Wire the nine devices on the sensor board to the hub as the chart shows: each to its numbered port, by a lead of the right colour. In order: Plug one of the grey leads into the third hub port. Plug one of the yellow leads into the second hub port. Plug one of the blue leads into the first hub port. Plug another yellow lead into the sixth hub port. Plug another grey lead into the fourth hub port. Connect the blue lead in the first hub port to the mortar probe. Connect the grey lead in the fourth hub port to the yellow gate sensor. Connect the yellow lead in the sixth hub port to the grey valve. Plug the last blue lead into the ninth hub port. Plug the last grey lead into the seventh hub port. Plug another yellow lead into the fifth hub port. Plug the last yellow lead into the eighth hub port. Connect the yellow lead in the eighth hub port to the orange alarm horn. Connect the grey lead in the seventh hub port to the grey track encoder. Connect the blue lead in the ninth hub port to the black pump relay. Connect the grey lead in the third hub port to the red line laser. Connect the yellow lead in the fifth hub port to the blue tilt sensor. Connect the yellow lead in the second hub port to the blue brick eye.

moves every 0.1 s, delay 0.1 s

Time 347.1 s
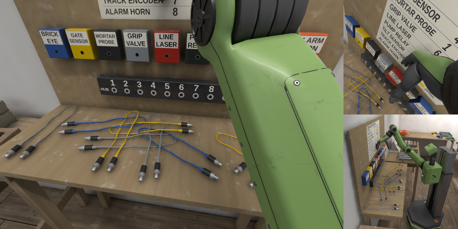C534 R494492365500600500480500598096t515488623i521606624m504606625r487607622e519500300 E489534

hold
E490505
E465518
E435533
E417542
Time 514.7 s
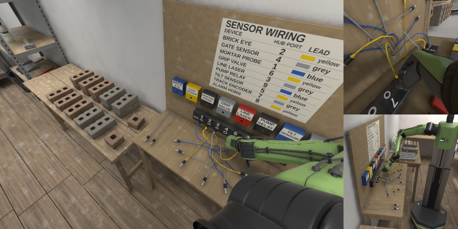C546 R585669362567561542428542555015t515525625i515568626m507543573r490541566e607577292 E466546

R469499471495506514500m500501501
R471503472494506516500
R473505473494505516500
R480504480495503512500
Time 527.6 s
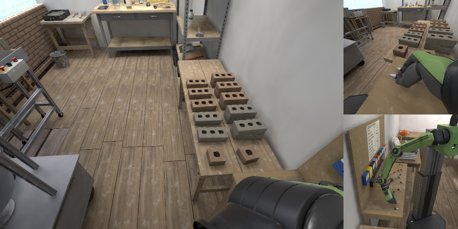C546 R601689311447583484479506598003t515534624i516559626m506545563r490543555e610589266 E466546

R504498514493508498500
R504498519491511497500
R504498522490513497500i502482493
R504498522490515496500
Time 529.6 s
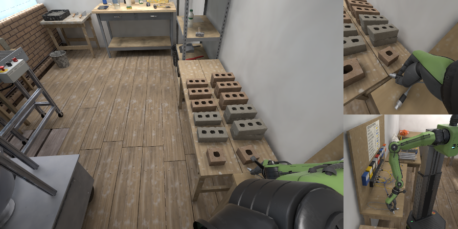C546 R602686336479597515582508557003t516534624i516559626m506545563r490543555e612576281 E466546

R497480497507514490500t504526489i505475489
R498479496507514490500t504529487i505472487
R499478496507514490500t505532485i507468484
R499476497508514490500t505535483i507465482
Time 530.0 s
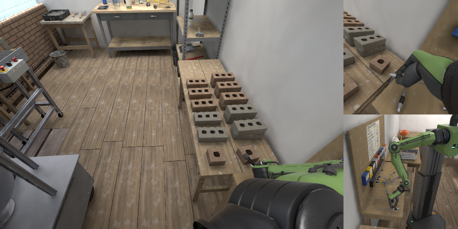C546 R601677335498596528592491538002t516535624i516559626m506545563r490543555e612576281 E466546

R498475498508513491500t505536482i507464480
R497476498508512493500
R497479498507511494500
R498483499505509495500
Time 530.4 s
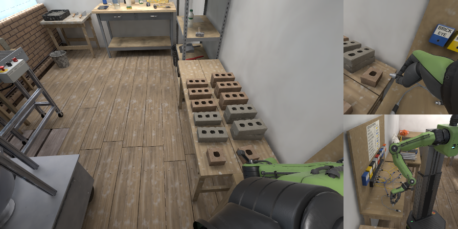C546 R601667334516591538595476518002t515535624i516559626m506545563r490543555e611579281 E466546

R499489499503506496500
R500494500t505533484i507467483
R500498500501500500500t504526489i505474488m500500499
Rt503518494i503482493
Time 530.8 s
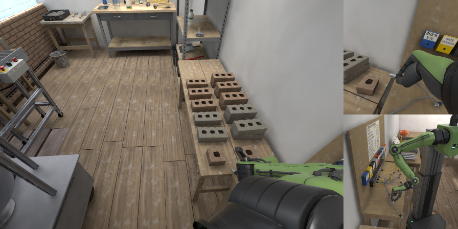C546 R601662333525588541595470507002t515535624i516559626m506545563r490543555e610581280 E466546

R500500500500500500500
hold
hold
hold
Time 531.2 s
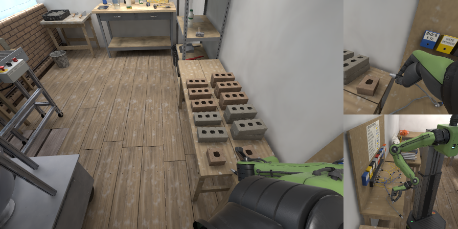C546 R601662333525588541595470507003t516534625i516559626m506545562r490543555e610581280 E466546

R499500500
B500500498
B501500491
B503500481
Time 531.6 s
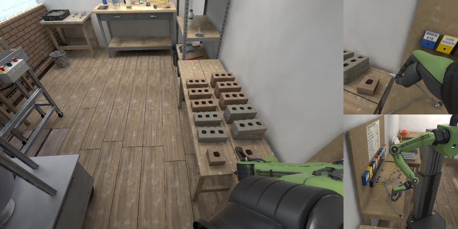C546 R601662333524588541595470507003t516534625i516559626m506545562r490543555e610581280 E466546

B504500471
R501500500 B504500463
R501500499 B505500456
B506500448
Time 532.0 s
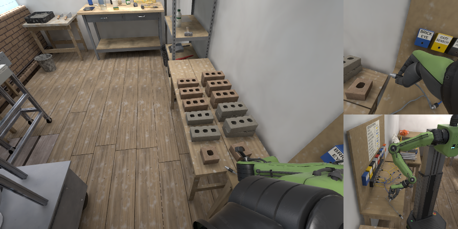C546 R601662333525588541595470507003t516534625i516559626m506545562r490543555e610581280 E466546

B507500441
Rt501519493 B508500436
B509499431
R500500499 B510499426
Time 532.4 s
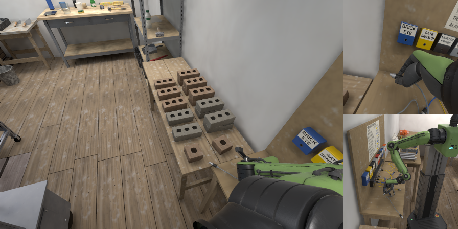C546 R601662333525588541595470507003t516534625i516559626m506545562r490543555e610581280 E466546

R501500499 B510499422
B510499420
B510499419
B510499419
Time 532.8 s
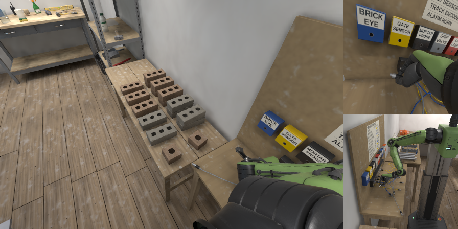C546 R601662333525588541595470507003t515534625i516559626m506545562r490543555e610581280 E466546

B510499419
B510499420
B509499422
B509499426
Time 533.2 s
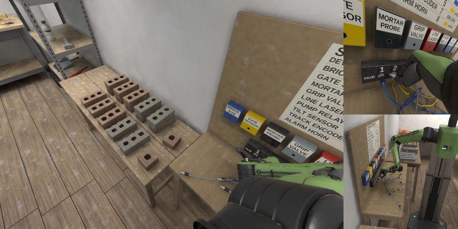C546 R601662333524588541595470507003t515534625i516559626m506545562r490543555e610581280 E466546

B509499431
B508499436
B507499442
R499499500 B506499449
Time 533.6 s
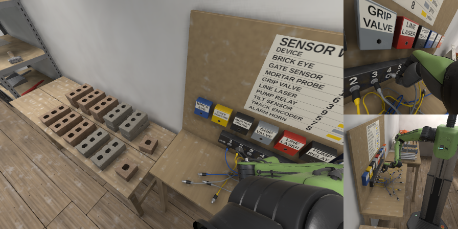C546 R601662333524588541595470507003t515534625i516559626m506545562r490543555e610581280 E466546

B505499457
B504499465
R499500501 B503499472
B502500481
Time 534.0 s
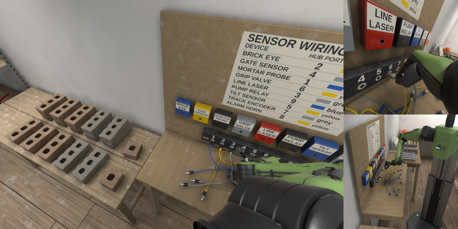C546 R601662333524588541595470507003t515534625i516559626m506545562r490543555e610581280 E466546

B501500490
R499499500
hold
hold
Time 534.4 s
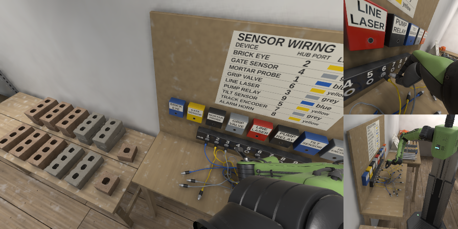C546 R601662333524588541595470507003t515534625i516559626m506545562r490543555e610581280 E466546

R500500500
hold
hold
hold
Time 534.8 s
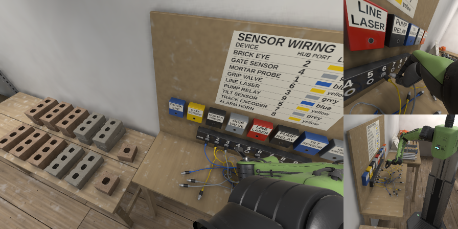C546 R601662334525588541595470507003t515534625i516559626m506545562r490543555e610581280 E466546

hold
hold
hold
hold
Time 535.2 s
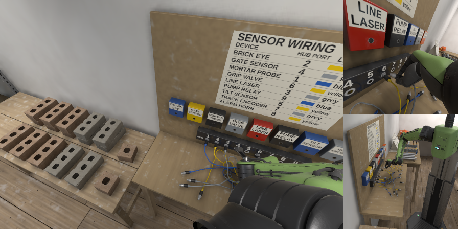C546 R601662334525588541595470507003t515534625i516559626m506545562r490543555e610581280 E466546

hold
hold
hold
hold
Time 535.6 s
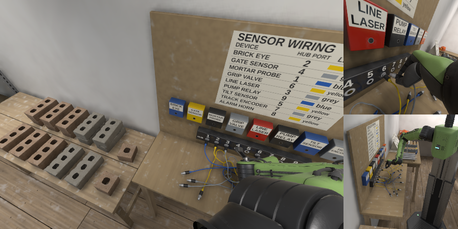C546 R601662333525588541595470507003t515534625i516559626m506545562r490543555e610581280 E466546

hold
hold
hold
hold
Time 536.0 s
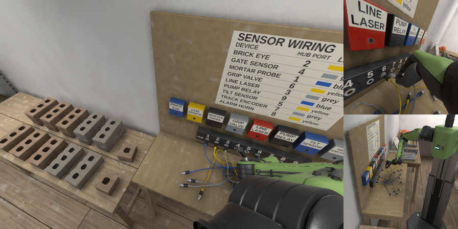C546 R601662333525588541595470507003t515534625i516559626m506545562r490543555e610581280 E466546

hold
hold
hold
R492500508501500502500
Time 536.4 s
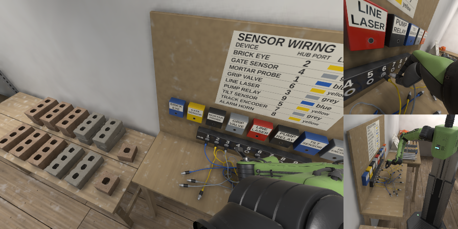C546 R601662333525588541595470507003t515534625i516559626m506545562r490543555e610581280 E466546

R483500516501500504500
R474501520501500506500
R466502522502501509500t501523491i504479492m500500501
R460504519502503511500t501521492i503481493
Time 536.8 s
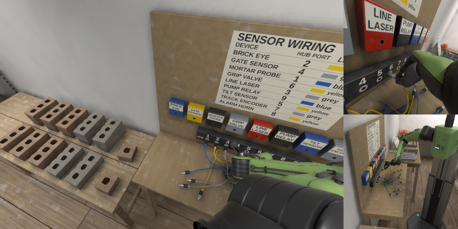C546 R594662339520589542597475507003t515534625i516559626m506545562r490543555e608587280 E466546

R459505515502506512500t502525490i504477491
R469505509502510509500t504527488i503473488
R481505504502514506500t506530486i506470486
R493505499503516503500t505523491i504477491m500500499
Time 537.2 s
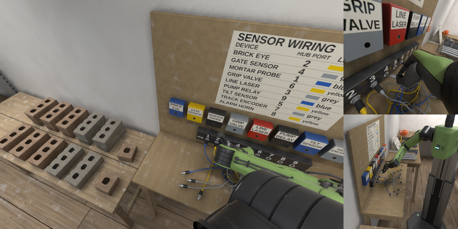C546 R578664346510590543599490497002t513535624i515559626m506545563r490543555e598603278 E466546

R501504496503517501500t505517494i503482493
R503505495503516500500i501481493
R501505494502515500500t506517494
R499506496501513500500t507517494
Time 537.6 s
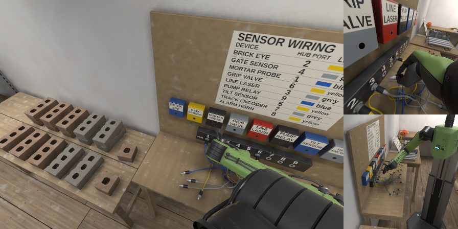C546 R576666345518588543596494472001t512536624i519559627m506545562r490543555e591611278 E466546

R497507499501510501500
R500507506501506501500
R504506510
R504503508
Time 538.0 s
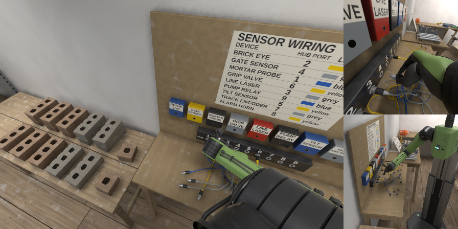C546 R577669345523588541591496458002t514535624i517560627m506545562r490543555e586616279 E466546

hold
hold
hold
hold
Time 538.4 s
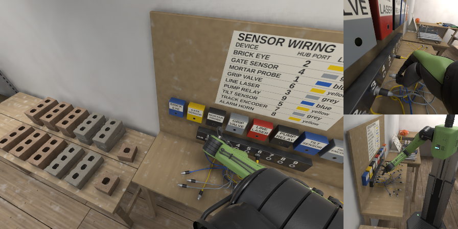C546 R577670347524588541591496458002t515535624i517560627m506545562r490543555e585616280 E466546

Rt505518493m500500501
hold
hold
hold
